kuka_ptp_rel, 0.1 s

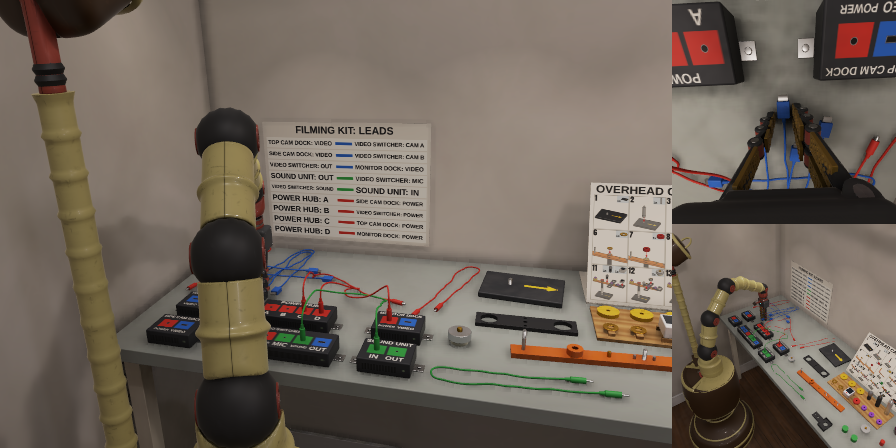R joints -30 20 20 82 0 57 23, 577 313 841, 1 0 -100, -12 99 0, 27. Torso joints 23. Base. Camera -564 -446 1489, 86 40 -33, 41 -91 -4

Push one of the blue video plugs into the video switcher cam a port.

PTP_REL {A1 -0.03, A2 0.04, A3 -0.01, A4 -0.04, A5 -0.07, A6 0.06, A7 0.06}
GRIP(19.1)
